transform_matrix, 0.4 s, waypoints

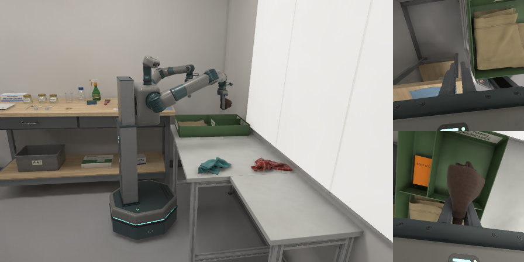R 713 -11 1005, 11 1 -99, -11 -99 -2, 21. L 525 342 1048, 0 0 -100, -18 -98 0, 13. Base. Camera -374 -2059 1536, 36 88 -31, 93 -37 4
right matrix: 0.988 -0.107 0.113 0.713 -0.109 -0.994 0.012 -0.011 0.111 -0.024 -0.993 1.005; gripper: 0.021
left matrix: 0.984 -0.179 0.000 0.525 -0.179 -0.984 -0.002 0.342 0.000 0.002 -1.000 1.048; gripper: 0.013
base: 0.000 0.000 0.000

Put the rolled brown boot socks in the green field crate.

right matrix: 0.901 -0.398 0.170 0.729 -0.403 -0.915 -0.007 -0.014 0.158 -0.063 -0.985 0.997; gripper: 0.018
left matrix: 0.984 -0.179 -0.001 0.525 -0.179 -0.984 -0.003 0.343 0.000 0.003 -1.000 1.048
